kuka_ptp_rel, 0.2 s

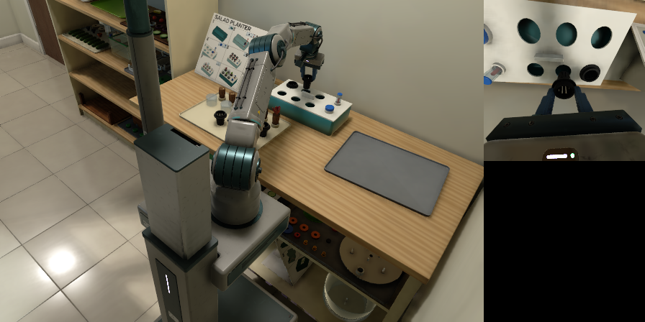R joints -29 58 -28 51 27 56 -6, 783 223 155, 33 8 -94, -21 98 1, 38. Torso joints 516. Base. Camera -504 -473 906, 59 47 -66, 65 -76 4

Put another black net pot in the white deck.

PTP_REL {A1 0.01, A2 1.00, A3 0.04, A4 -0.35, A5 -0.21, A6 0.00, A7 0.20}
GRIP(32.6)
